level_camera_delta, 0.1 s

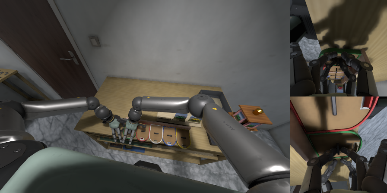R -112 711 278, -24 97 0, -14 -4 -99, 8, tips 0 -13 143, 23 102 129, 0 13 146, -23 103 129. L -165 713 287, 37 93 -4, 15 -2 99, 8, tips 0 16 141, 23 -99 133, 0 -10 143, -23 -98 133. Base. Head 11 50. Camera 744, 0 77 64, 100 0 0

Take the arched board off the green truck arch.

R500502501500500500502t500495502i500500500m500496500r500500500 L501506495498501501527t500515506i500496497m500486504r500495496 B500500500
